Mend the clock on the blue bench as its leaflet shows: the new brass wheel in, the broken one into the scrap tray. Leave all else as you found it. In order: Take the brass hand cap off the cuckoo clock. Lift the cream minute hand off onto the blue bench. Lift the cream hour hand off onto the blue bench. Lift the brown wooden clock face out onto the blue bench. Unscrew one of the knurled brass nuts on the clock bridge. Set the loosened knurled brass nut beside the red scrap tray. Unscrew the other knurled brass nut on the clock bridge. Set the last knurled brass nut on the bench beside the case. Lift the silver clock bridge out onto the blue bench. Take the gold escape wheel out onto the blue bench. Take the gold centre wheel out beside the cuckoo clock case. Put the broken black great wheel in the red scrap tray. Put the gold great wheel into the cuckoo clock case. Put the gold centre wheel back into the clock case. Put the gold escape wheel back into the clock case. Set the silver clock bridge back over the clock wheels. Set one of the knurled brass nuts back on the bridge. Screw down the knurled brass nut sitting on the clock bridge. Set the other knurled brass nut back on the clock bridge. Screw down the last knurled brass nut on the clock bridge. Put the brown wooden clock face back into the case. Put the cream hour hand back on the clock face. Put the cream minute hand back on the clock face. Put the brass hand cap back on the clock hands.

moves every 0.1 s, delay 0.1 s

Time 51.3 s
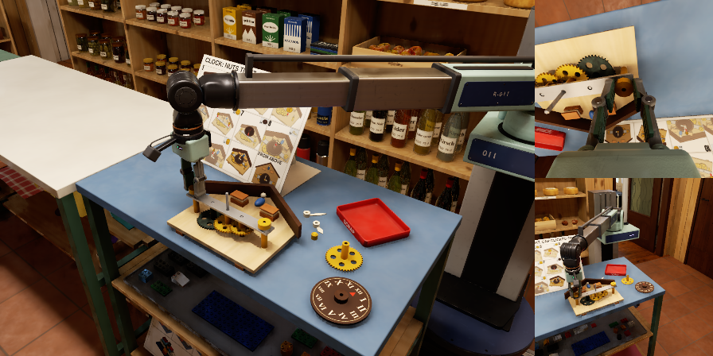C531 R455627457500600500415500553027e479572463

R500500500500422500500
R500500500500422500500
R500500500500423500500
R500500500500423500500
R500500500500423500500
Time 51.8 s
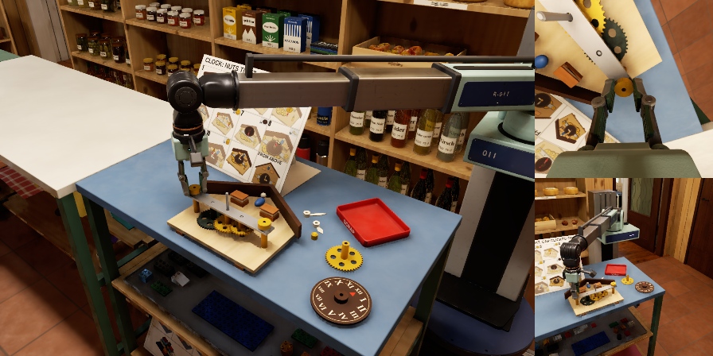C531 R455627457500600500416500446027e479571463

R500500500500422500500
R500500500500426500500
R500500500500447500500
hold
hold
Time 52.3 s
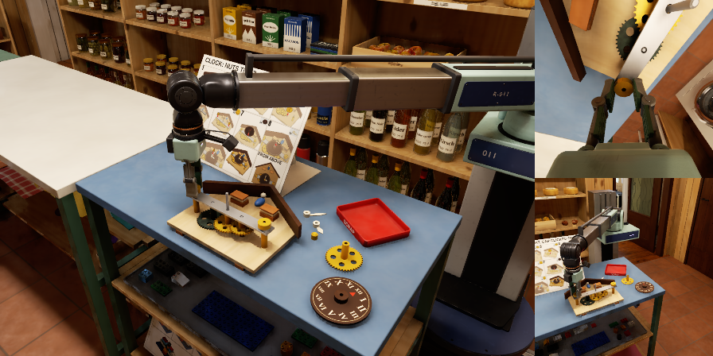C531 R455627457500600500497500400027e479571463

R500500500500497500500
hold
hold
hold
R500500500500504500510
R500500500500512500508
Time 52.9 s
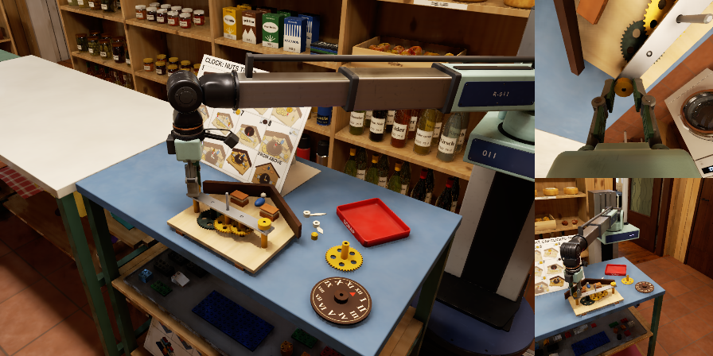C531 R455627457500600500502500400027e479571463

R500500500500532500500
R500500500500553500500
R500500500500568500500
R500500500500574500500
R500500500500575500500
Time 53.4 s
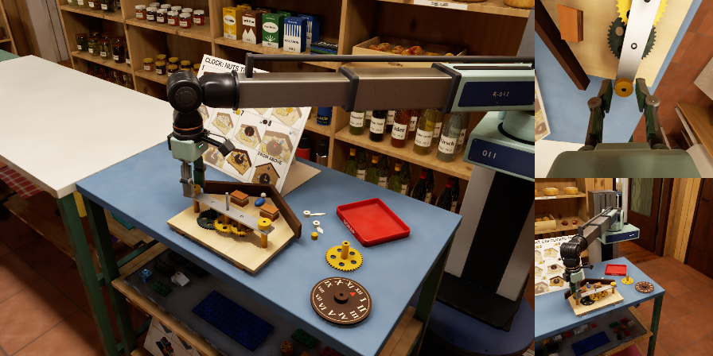C531 R455627457500600500444500417035e479571463

R500500500500576500500
R500500500500576500500
R500500500500576500500
R499500500500576500500
R500500500500577500500
